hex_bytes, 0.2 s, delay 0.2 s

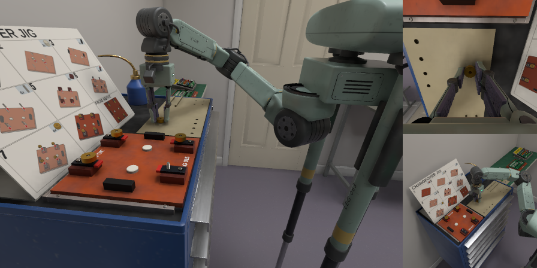R -117 223 598, 0 100 0, -99 0 10, 23. Base. Camera 260, 1 43 90, 100 -3 0

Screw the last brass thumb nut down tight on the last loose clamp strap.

8577E1722800800706E17800800800
